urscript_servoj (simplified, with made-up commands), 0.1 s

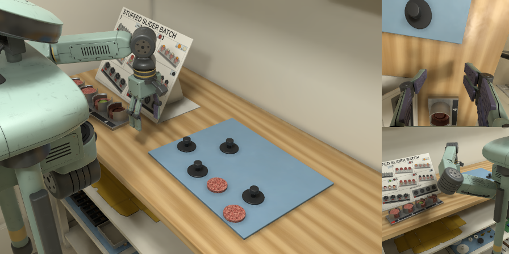R joints -93 111 65 125 59 97 45, 535 136 83, 0 1 -100, -99 -11 0, 72. Torso joints 587. Base. Camera -61 -776 757, 54 64 -54, 77 -64 2
servoj([-1.6300, 1.9418, 1.1326, 2.1862, 1.0237, 1.6907, 0.7931])
rq_move(103)
set_torso([0.587])
set_base([0.000, 0.000, 0.0000])

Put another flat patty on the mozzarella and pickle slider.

servoj([-1.4949, 1.9547, 1.1125, 2.2230, 0.9904, 1.6701, 0.6174])
set_torso([0.586])
